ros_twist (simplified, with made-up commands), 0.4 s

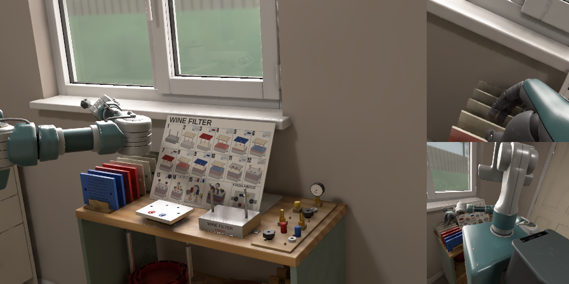R 555 204 180, 3 33 -94, 93 34 14, 16, tips 15 31 124, 24 62 126, 6 62 125, -10 40 66, -21 39 60. Base. Camera -225 -1524 701, 54 80 -27, 82 -57 -7

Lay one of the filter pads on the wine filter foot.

twist: {linear: {x: 0.001, y: -0.016, z: -0.084}, angular: {x: -0.01, y: 0.01, z: 0.00}}
gripper: {position: 0.016}
thumb: {thumb_x: 0.000, thumb_y: 0.000, thumb_z: 0.000}
index: {index_x: 0.000, index_y: 0.000, index_z: 0.000}
middle: {middle_x: 0.000, middle_y: 0.000, middle_z: 0.000}
ring: {ring_x: 0.000, ring_y: 0.000, ring_z: 0.000}
little: {little_x: 0.000, little_y: 0.000, little_z: 0.000}
cmd_vel: {linear: {x: 0.000, y: 0.000}, angular: {z: 0.000}}
